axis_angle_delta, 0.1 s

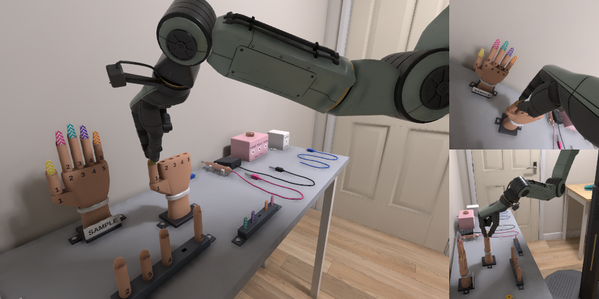R 320 670 193, 13 5 -99, 90 41 14, 0, tips 19 46 149, 23 65 151, 8 54 76, -13 51 68. Base. Camera -157 622 349, 92 -21 -32, -23 -97 -2

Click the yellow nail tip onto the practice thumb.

position: 0.0 0.0 -0.1; gripper: 0.0; thumb: 0.1 -0.1 -0.1; index: 0.0 0.2 -0.1; middle: 0.0 -0.1 -0.1; ring: 0.0 -0.1 0.0
base: 0.0 0.0 0.0
